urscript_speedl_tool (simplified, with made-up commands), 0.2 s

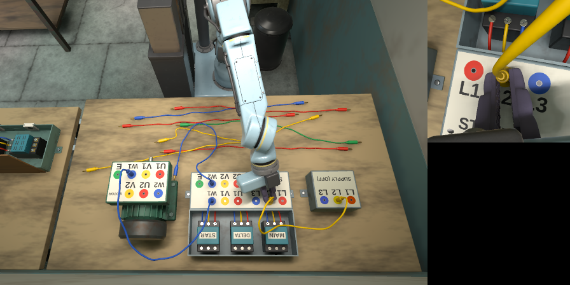R 126 698 143, 22 75 -62, -94 -1 -35, 10. Base. Camera 779, -4 92 40, 100 4 0

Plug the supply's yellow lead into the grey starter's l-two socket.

speedl(in_tool([0.000, 0.000, 0.000, 0.00, 0.00, 0.00]), a=5)
rq_move(166)
set_base([0.000, 0.000, 0.00])
